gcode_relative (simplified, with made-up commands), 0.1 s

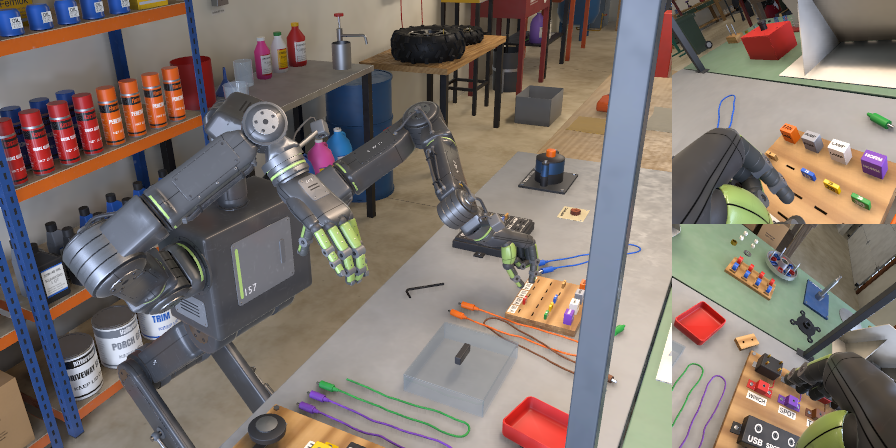R 421 -143 1184, 0 0 -100, 100 0 0, 96, tips 15 -12 123, 21 106 124, 4 106 125, -13 107 122, -28 104 102. L 507 364 933, 33 -1 -94, -41 -90 -13, 4, tips 15 -33 124, 16 -60 125, 7 -43 74, -10 -40 66, -21 -39 60. Base. Camera 1031 -796 1676, -61 67 -44, 76 65 -5

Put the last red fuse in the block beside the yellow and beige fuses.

T1 G91 G1 X0.0 Y0.4 Z0.0
T2 G91 G1 X0.2 Y0.7 Z0.0 A1.6 B1.9 C-6.2 S2.8
T2 M100 (thumb) 0.0 3.1 1.3
T2 M100 (index) -0.3 -3.7 1.5
T2 M100 (middle) -0.5 0.0 1.9
T2 M100 (ring) -0.5 0.0 1.7
